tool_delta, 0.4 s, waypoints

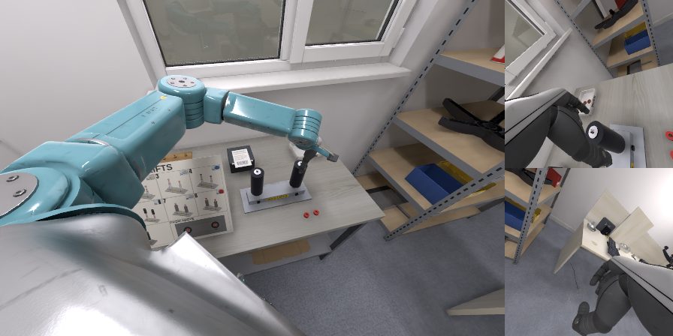R 568 359 59, 0 100 0, 98 0 -20, 22, tips 16 21 106, 17 72 108, 6 44 74. L 191 423 412, 0 100 1, -55 0 -84, 54, tips 15 1 124, 15 -94 127, 6 -44 74. Base. Head 36 48. Camera 640, 0 74 67, 100 0 0

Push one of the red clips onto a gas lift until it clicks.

R500500500t500500500i500500500m500500500 L553547551500500497475t501482482i501516481m500500500 B500500500 E500500
